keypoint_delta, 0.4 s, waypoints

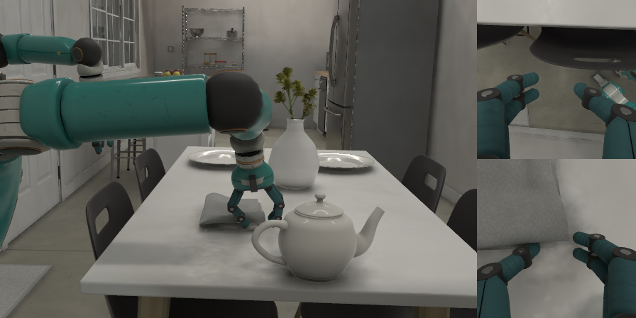R 51 362 1154, 15 94 30, 99 -15 -1, 42, tips 0 -30 145, 12 29 146, -12 29 146. L -348 235 1373, 10 99 10, -4 11 -99, 45, tips 0 31 146, 12 -31 147, -12 -31 147. Camera 1140, 0 19 98, 100 -2 0

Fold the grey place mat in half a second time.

R500508501495501499504500499t500500500i500500500m500500500 L500500500500500495500499504t500500500i500500500m500500500
